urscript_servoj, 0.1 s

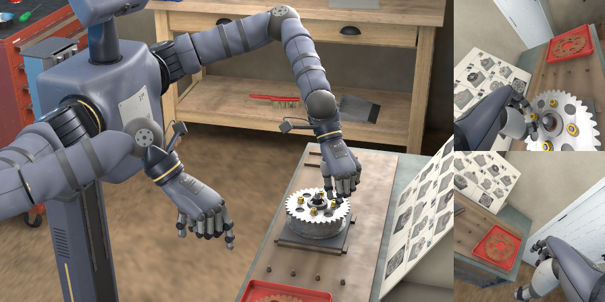R joints 120 81 -100 127 78 -77 48, 460 -323 1102, 0 0 -100, 100 0 0, 56, tips 15 -1 125, 15 95 126, 6 44 74, -10 40 65, -22 39 59. L joints 110 34 -122 96 92 -33 21, 588 83 973, 0 0 -100, -72 69 0, 10, tips 16 -29 124, 15 -64 126, 6 -44 74, -10 -41 66, -21 -39 59. Torso joints 693. Base. Camera 939 -1208 1826, -38 79 -48, 91 42 -4
servoj([2.0859, 1.4065, -1.7500, 2.2132, 1.3614, -1.3365, 0.8343]) # right
rq_move(107) # right
set_thumb([0.015, -0.001, 0.125]) # right
set_index([0.015, 0.095, 0.126]) # right
set_middle([0.006, 0.044, 0.074]) # right
set_ring([-0.010, 0.040, 0.065]) # right
set_little([-0.022, 0.039, 0.059]) # right
servoj([1.9116, 0.5855, -2.1265, 1.6820, 1.5989, -0.5714, 0.3600]) # left
rq_move(229) # left
set_thumb([0.016, -0.029, 0.124]) # left
set_index([0.015, -0.064, 0.126]) # left
set_middle([0.006, -0.044, 0.074]) # left
set_ring([-0.010, -0.041, 0.066]) # left
set_little([-0.021, -0.039, 0.059]) # left
set_torso([0.693])
set_base([0.000, 0.000, 0.0000])

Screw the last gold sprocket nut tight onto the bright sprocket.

rq_move(106) # right
set_index([0.015, 0.096, 0.126]) # right
set_middle([0.006, 0.044, 0.073]) # right
set_ring([-0.010, 0.040, 0.066]) # right
set_little([-0.021, 0.038, 0.059]) # right
servoj([1.9067, 0.5835, -2.1268, 1.6794, 1.5955, -0.5693, 0.3607]) # left
rq_move(248) # left
set_thumb([0.015, -0.034, 0.124]) # left
set_index([0.015, -0.058, 0.126]) # left
set_ring([-0.010, -0.040, 0.065]) # left
set_base([0.000, 0.000, -0.0003])
